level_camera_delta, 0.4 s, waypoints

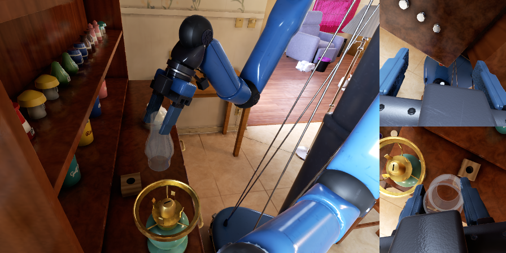R -63 289 424, -37 88 -30, -73 -7 69, 50. L 74 483 88, 0 100 0, -58 0 81, 94. Base. Camera 586, 3 57 82, 100 -6 0

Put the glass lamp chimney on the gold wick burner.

R515456421498490498491 L500500500 B500500500
